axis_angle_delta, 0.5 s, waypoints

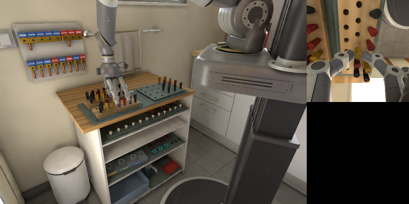R 591 -28 94, -5 3 -100, -88 48 5, 12, tips 0 -18 176, 30 111 167, 0 17 178, -30 110 168. Base. Camera 63 660 485, 36 -82 -45, -91 -40 1

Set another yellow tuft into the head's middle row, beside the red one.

position: 0.0 0.1 -0.7; rotation: 0.07 -1.00 0.00 0.1; gripper: 0.0; thumb: 0.0 0.3 -0.1; index: 0.0 -0.1 0.1; middle: 0.0 -0.3 -0.1; ring: 0.0 0.0 0.0
base: 0.0 0.0 0.0
